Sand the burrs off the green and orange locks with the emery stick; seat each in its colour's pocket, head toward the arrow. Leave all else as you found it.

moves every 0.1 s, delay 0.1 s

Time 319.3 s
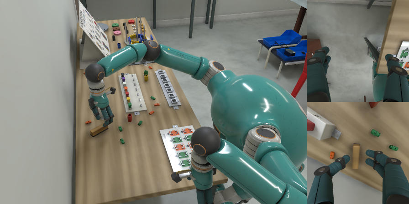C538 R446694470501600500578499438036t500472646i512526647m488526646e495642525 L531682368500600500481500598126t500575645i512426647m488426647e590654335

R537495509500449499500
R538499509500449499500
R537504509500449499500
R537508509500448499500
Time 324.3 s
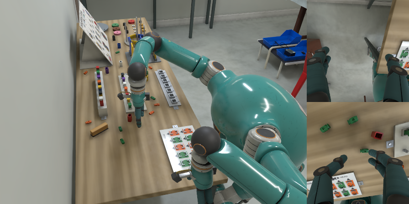C538 R484695473501600500501500600074t500453650i512544651m488544651e497643545 L531681368500600500481500598126t500575645i512426647m488426647e590654335

Rt500481496i500523496m500523496
Rt500487496
hold
hold
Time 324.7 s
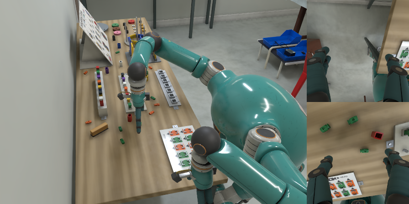C538 R484695473501600500501500600126t500428646i512572647m488572647e497643545 L531681368500600500481500598126t500575645i512426647m488426647e590654335

Rt500499500
R495499501500507500500t500510501i500492500m500492500
R487497502500518500500t500513501i500488500m500488500
R478495504500530500500e502495498
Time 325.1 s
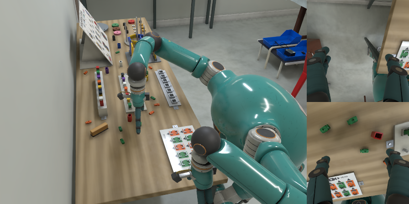C538 R482695473501600500508500600123t500429646i512569648m488569647e497642545 L531681368500600500481500598126t500575645i512426647m488426647e590654335

R470495505500540500500t500509499i500491499m500490499e502494496
R466495506500545500500t500507499i500490499m500490499e500496494
R465496506500547500500t500506499i500490499m500490499e499497492
R465498506500547501500t500506500i500489500m500489500
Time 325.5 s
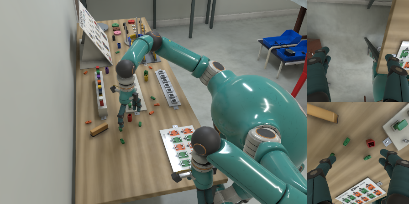C538 R471693475502600499556500583100t500440646i512558647m488557647e498641543 L531681368500600500481500598126t500575645i512426647m488426647e590654335

R465500505501547501500t500507500i500488497m500488497
R465501506501547501500t500508500i500487493m500487493
R465503506500547501500t500508500i500487489m500487488
R465504506500547501500t500508499i500487487m500488487
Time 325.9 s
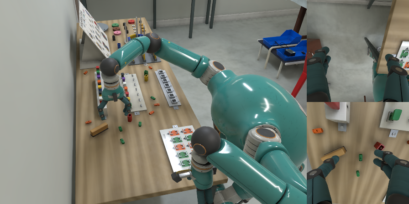C538 R456693477501600500596499527078t500448646i512543644m488542644e497641538 L531682368500600500481500598126t500575645i512426647m488426647e590653335

R465504505500547501500t500508495i500489490m500489490
R465502505500547501500t500509492i500490495m500490495e497503476
R466501506500547500500t500510488i500491498m500491498
R467503506501546501500t500512488i500494500m500495500
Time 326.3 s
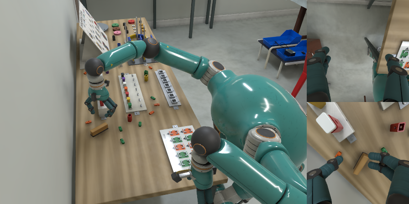C538 R441694479501600499591499458053t500458642i512528631m488528631e495643530 L531682368500600500481500598126t500575645i512426647m488426647e590654335

R468509505501543501500t500510492i500495500m500495500
R474515504500535501500t500508496i500496500m500496500
R484522503500522501500t500506499
R492520502500510501500t500505500
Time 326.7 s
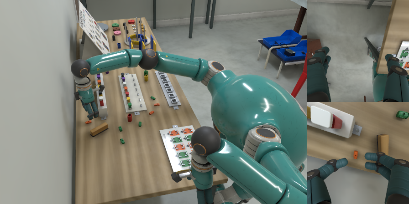C538 R428698482501600499549499413034t500471630i512521631m488521631e493650516 L531682368500600500481500598126t500575645i512426647m488426647e590654335

R497511501t500503500m500501500
Rt500504499i500499499m500499499
Rt500503500i500499500m500499500
Rt500501500
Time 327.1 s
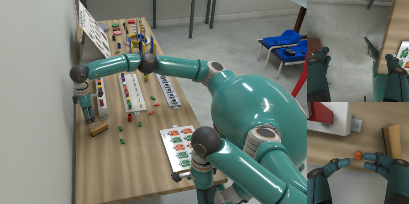C538 R426703482501600499541499409027t500476630i512520631m488520630e492653515 L531681368500600500481500598126t500575645i512426647m488426647e590654335

R500503500t500502500i500500501
R500511498500499500500t500503499i500499500m500499500
R500515498501499499500t500503500i500497500m500498500
R499512499t500505500i500495500m500495500
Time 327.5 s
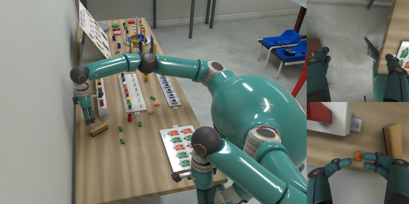C538 R426705482501600499542499409024t500478629i512519631m488519630e492654516 L531681368500600500481500598126t500575645i512426647m488426647e590654335

R499507500i500495500
Rt500504500i500495500m500495500
R500501500t500503500i500495500m500495500
Rt500503500i500495500m500495500
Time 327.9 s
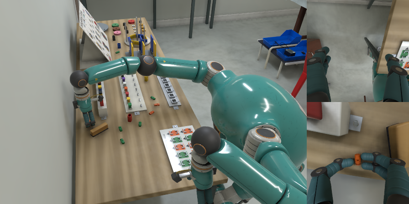C538 R426709482501600500542500409013t500483629i512513631m488514630e491656515 L531681368500600500481500598126t500575645i512426647m488426647e590654335

Rt500504500i500495500m500495500
Rt500504500i500495500m500495500
Rt500502500i500497500m500498500
R500497500t500502498i500497498m500498499
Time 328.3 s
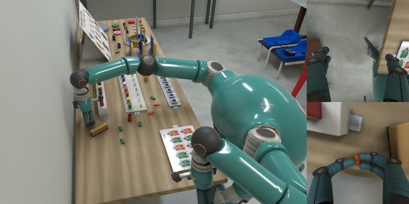C538 R426709482501600500542500409007t500486630i512509631m488510631e491656515 L531681368500600500481500598126t500575645i512426647m488426647e590654335

R500491500t500505496i500495496m500496497
R504486498500494500500t500508494i500494495m500495496
R513485495500481500500
R522485491500468500500t500509495i500493496m500494497
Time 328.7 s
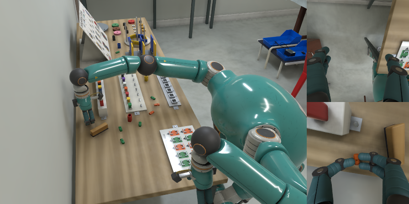C538 R426706481501600500545500411007t500485630i512509631m488509631e492655515 L531682368500600500481500598126t500575645i512426647m488426647e590654335

R529486488499456500500
R534487486499449500500
R535490486500447500500
R535494486500447500500e505489517
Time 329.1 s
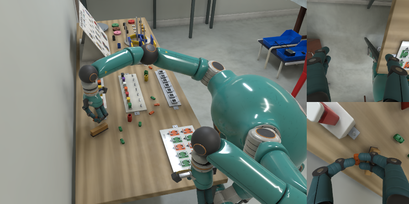C538 R438700476500600500588500452006t500486630i512509631m488509631e493647526 L531682368500600500481500598126t500575645i512426647m488426647e590654335

R536498485500447499500e504492513
R536499485500447499500e502496510
R535500485500447499500e501499508
R535500486500446499500e501500507
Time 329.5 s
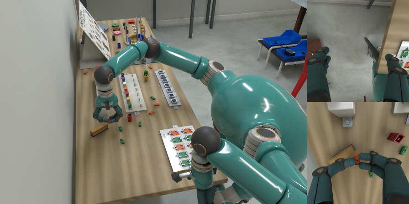C538 R453698470500600500596501529006t500486630i512509631m488509631e495643532 L531681368500600500481500598126t500575645i512426647m488426647e590654335

R535500486500446499500e501500505
R536500486500447500500
R535500485500447500500
R535500485500447499500
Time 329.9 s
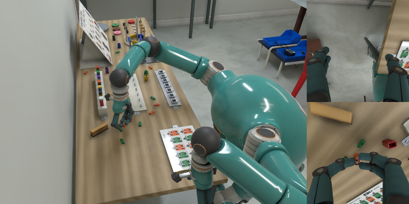C538 R469698464500600499546501589006t500486630i512509631m488509631e495643534 L531682368500600500481500598126t500575645i512426647m488426647e590654335

R535499485500447499500
R536499485500447500500e499501493
R536500486500447500500e499501491
R535500486500446500500e499501489
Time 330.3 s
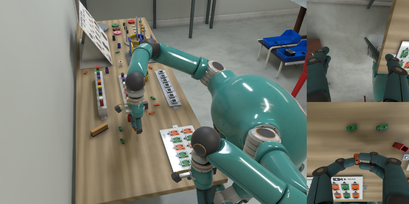C538 R484698458500600499469501595006t500486630i512509631m488509631e494644532 L531681368500600500481500598126t500575645i512426647m488426647e590654335

R535501485500446500500
R536501485500447500500
R536502486500447500500
R535502486500447500500
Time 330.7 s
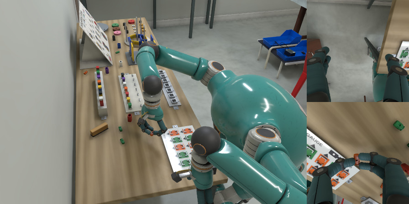C538 R499698451500600499410501544006t500486630i512509631m488509631e494646526 L531681368500600500481500598126t500575645i512426647m488426647e590654335

R535503485500447500500e500504478
R535503485500447500500
R536503485500447500500
R535504486500447500500
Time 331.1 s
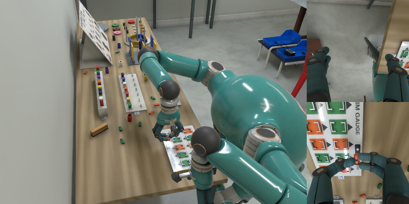C538 R515699445501600499406500467006t500486630i512509631m488509631e493648517 L531681368500600500481500598126t500575645i512426647m488426647e590654335

R535504486500447501500
R536504485500447501500e505508470
R536505485500447500500e507508469
R533505487500450500500e508506472
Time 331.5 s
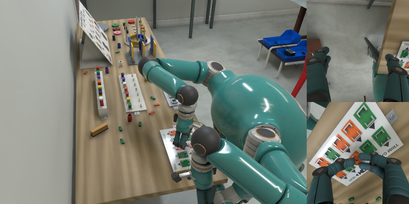C538 R530701439500600499457499410006t500486630i512509631m488509631e495652504 L531681368500600500481500598126t500575645i512426647m488426647e590654335

R527504490500459500500e507507477
R519502493499472500500
R508501496499487500500
R502500499500496500500
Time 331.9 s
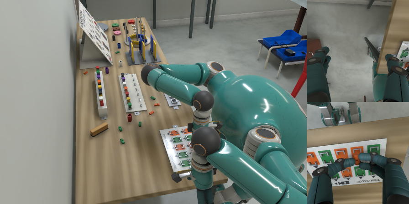C538 R542702434501600499516499401006t500486630i512509631m488509631e498655494 L531682368500600500481500598126t500575645i512426647m488426647e590654335

hold
hold
R498507500
R498513501t500507496i500494498m500495498
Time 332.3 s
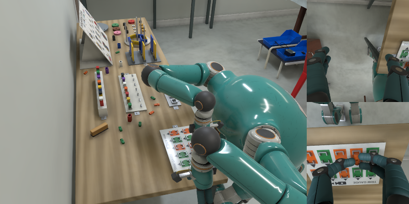C538 R542702434501600499520499402006t500486630i512509631m488509631e498655493 L531681368500600500481500598126t500575645i512426647m488426647e590654335

R499511501t500502498i500498499m500498499
R499505500t500499500i500501500m500501500
Rt500497500i500502500m500502500
R500500500t500496500i500504500m500504500
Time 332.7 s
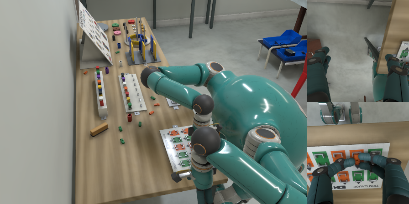C538 R541706434501600499520499402007t500486630i512509631m488509631e497658494 L531682368500600500481500598126t500575645i512426647m488426647e590654335

Rt500498500i500505500m500505500
hold
R500499500t500501500
R500493500
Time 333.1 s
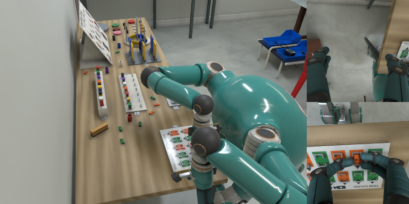C538 R541706434501600499520499402014t500483630i512514631m488514631e497658494 L531681368500600500481500598126t500575645i512426647m488426647e590654335

R497487501501502500500t500498500i500504500m500504500
R485487506501507500500t500495500i500506500m500505500
R471490513500514500500t500496500m500505500
R456490521500521500500
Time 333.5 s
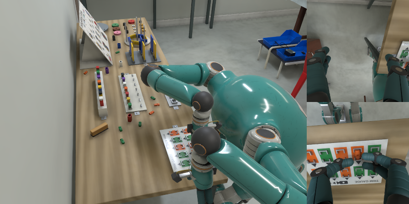C538 R539702435501600500515500401018t500482630i512517631m488517631e497656495 L531681368500600500481500598126t500575645i512426647m488426647e590654335

R446489525500525500500e488495546
R441490527500527500500e491494548
R440493527501528500500
R440497527501528500500
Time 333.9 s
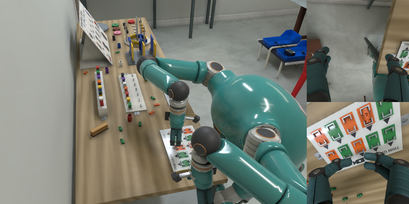C538 R517698445501600499481499402024t500479630i512520631m488520631e492654514 L531681368500600500481500598126t500575645i512426647m488426647e590654335

R439499527501528500500
R440503528501528501500
R440506527500528501500
R441510527500528501500
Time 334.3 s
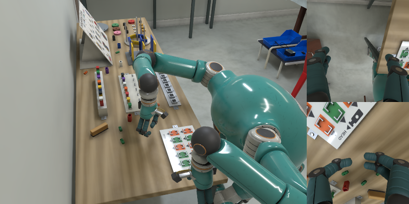C538 R488698459501600500438501422024t500479630i512520631m488520631e490657532 L531681368500600500481500598126t500575645i512426647m488426647e590654335

R443511526501526501500e501504517
R452511522501522501500
R464508517500517501500
R480505510500510500500
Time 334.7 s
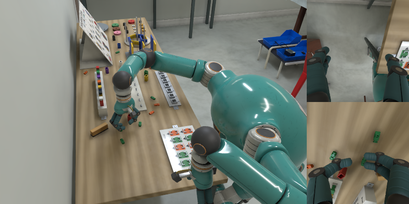C538 R468702468501600500416501446024t500479630i512520631m488520631e490659536 L531681368500600500481500598126t500575645i512426647m488426647e590653335

hold
hold
R501500499
hold
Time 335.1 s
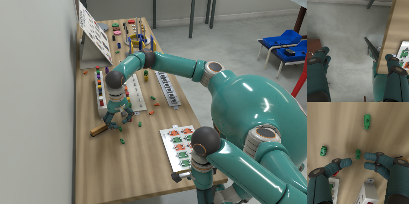C538 R463703471502600500411502454024t500479630i512520631m488520631e490660537 L531682368500600500481500598126t500575645i512426647m488426647e590654335

hold
R500509499500499501500
R500517498t500506500i500495500m500495500
R499515499500499500500t500507500i500494500
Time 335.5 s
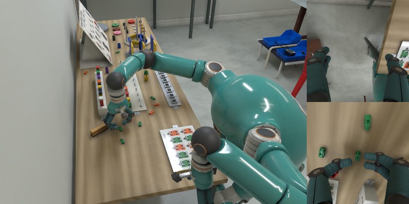C538 R463707470501600500412501453023t500480630i512520631m488520631e490662538 L531681368500600500481500598126t500575645i512426647m488426647e590654335

R499508499499499500500m500495500
R500504500i500494500m500495500
R500502500t500502500i500494500m500495500
Rt500502500i500494500m500495500
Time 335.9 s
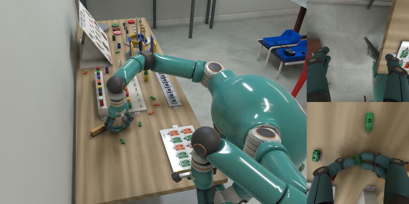C538 R462709470501600500412500452010t500486630i512513631m488513631e490663538 L531681368500600500481500598126t500575645i512426647m488426647e590654335

Rt500503499i500494499m500495499
Rt500504499i500494499m500495499
Rt500501498i500498498m500499499
R501499500t500504497i500496497m500497498
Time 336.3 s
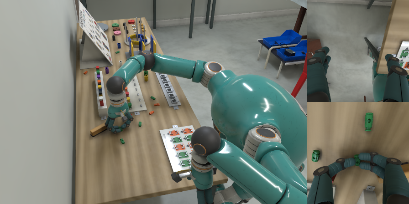C538 R462709470501600500412500452006t500486631i512509632m488510631e490663538 L531681368500600500481500598126t500575645i512426647m488426647e590654335

R501494500t500507495i500494496m500495497
R502487499500502500500t500508495
R512486491500510500500t500509495i500493496m500494497
R524489482500519500500
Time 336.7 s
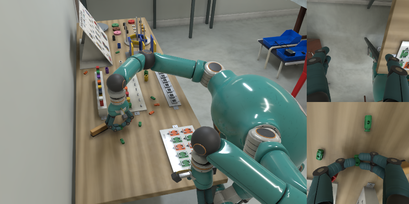C538 R463705470501600500411500455006t500486630i512510631m488510631e490662538 L531681368500600500481500598126t500575645i512426647m488426647e590654335

R536489473500529500500e501487483
R544487467500536500500e502485479
R549487464500539500500e503483473
R550491464500541499500e504484468
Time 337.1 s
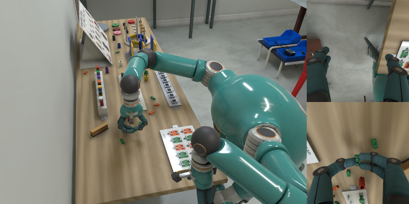C538 R480700457500600500400500498006t500487630i512510631m488510631e490656531 L531682368500600500481500598126t500575645i512426647m488426647e590653335

R550493463500542499500e506484466
R551497463499542500500e508484465
R551501463499542500500
R551504463499542499500
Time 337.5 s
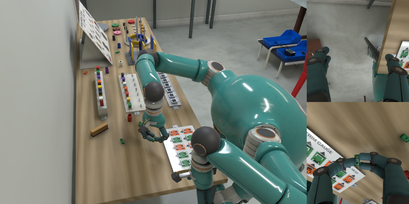C538 R501698441500600500417500556006t500487630i512510631m488510631e493649516 L531681368500600500481500598126t500575645i512426647m488426647e590654335

R551507463500542499500
R549509465500540500500
R541509470499534500500
R531508477499527500500e516492473
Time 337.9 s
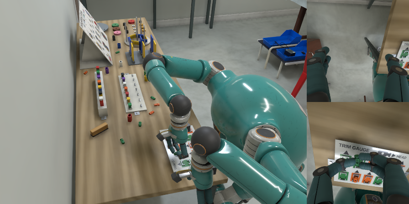C538 R523701426500600501462500593006t500487630i512510631m488510631e499645498 L531682368500600500481500598126t500575645i512426647m488426647e590654335

R517504488499515499500e510494485
R506501496
R500500500500501500500
hold
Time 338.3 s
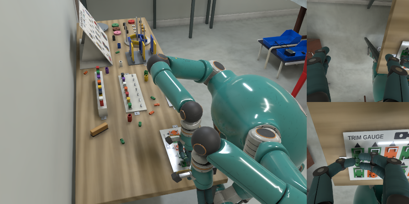C538 R529703421501600500481500598006t500487630i512510631m488510631e504642491 L531681368500600500481500598126t500575645i512426647m488426647e590654335

R500500500500500500500
hold
R498502501
R497505501
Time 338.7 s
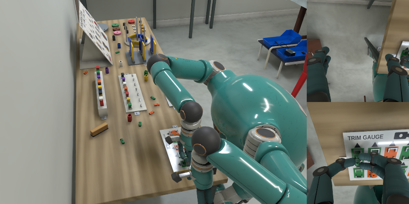C538 R529703421501600500481500598006t500487630i512510631m488510631e504642491 L531681368500600500481500598126t500575645i512426647m488426647e590654335

R498507501
R499507500t500507496i500494497m500495498
R500505500t500502498i500498499m500498499
R500503500t500499500i500501500m500501500
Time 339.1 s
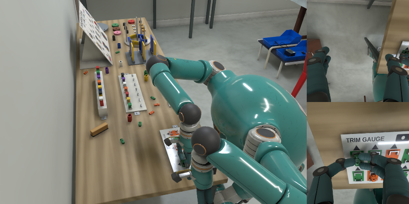C538 R528706422501600500481500598006t500487630i512510631m488510631e503644491 L531682368500600500481500598126t500575645i512426647m488426647e590654335

Rt500498500i500502500m500502500
Rt500496500i500504500m500504500
Rt500497500i500505500m500504500
Rt500499500
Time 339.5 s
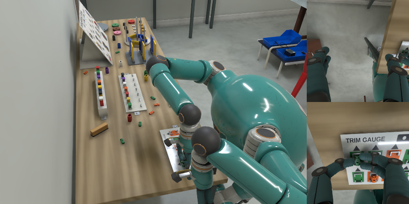C538 R528706422501600500481500598011t500484630i512512631m488513631e503644491 L531681368500600500481500598126t500575645i512426647m488426647e590654335

R500499500
R500493500
R498487502500498499500t500497500i500503500m500504500
R490486512500490499500t500494500i500507500m500507500
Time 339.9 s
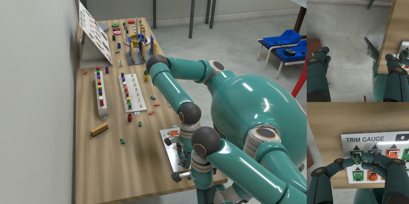C538 R528704422501600500480500598014t500484630i512515631m488515631e503644491 L531682368500600500481500598126t500575645i512426647m488426647e590654335

R480489524500479500500
R470489537500468500500
R463488546500461500500
R460491550500457500500
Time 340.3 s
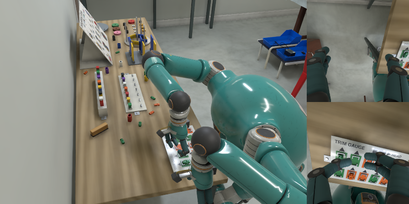C538 R518699434502600500447501585026t500478630i512521631m488521631e498644502 L531682368500600500481500598126t500575645i512426647m488426647e590654335

R459495551500456500500
R459500551500456500500e491515554
R459505550500456501500e495517553
R460509549500456501500e498520550
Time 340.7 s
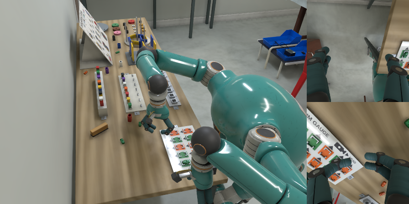C538 R501697456502600499407502536027t500478630i512522631m488521631e492651526 L531681368500600500481500598126t500575645i512426647m488426647e590654335

R461513548501458500500e501520545
R467512541501464500500e504513536
R476511531501472500500
R487506516500484501500
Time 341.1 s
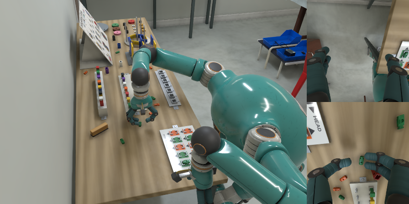C538 R486702475502600500402502480027t500478630i512522631m488521631e492658546 L531682368500600500481500598126t500575645i512426647m488426647e590653335

R495502505
hold
hold
R501508499501500500500
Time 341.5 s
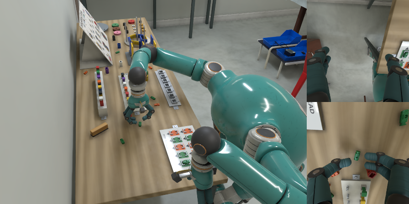C538 R484704477501600499404501471027t500478630i512522631m488521631e493660550 L531681368500600500481500598126t500575645i512426647m488426647e590653335

R501515500501499500500t500507500i500495500m500496500
R501513500i500494500m500495500
R500507500m500495500
R500504500t500503499i500494499m500495499
